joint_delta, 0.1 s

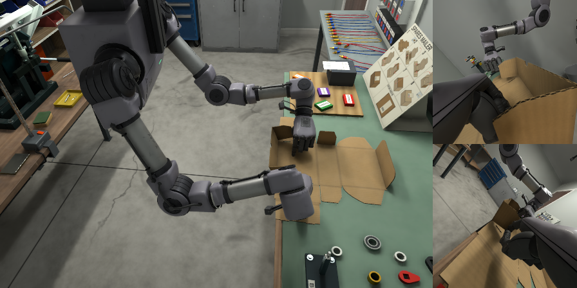R joints 19 13 93 64 -92 -86, 526 -195 859, 27 24 -93, -6 97 24, 0, tips 33 77 95, 26 109 121, 5 40 64, -11 37 59, -27 36 54. L joints 34 -10 67 48 -97 -77, 542 12 854, -8 -32 -95, 3 95 -32, 0, tips 21 -44 81, 20 -47 124, 5 -44 74, -11 -40 66, -27 -38 60. Torso joints 468. Base. Camera 367 -829 1660, -10 73 -67, 99 9 -5

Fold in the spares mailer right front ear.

R551441442451429504500t500500500i500499500m500500500r500500500l500500501 L497499489493511490500t500500500i500498501m500500500r500500500l500500500 T499 B500500500
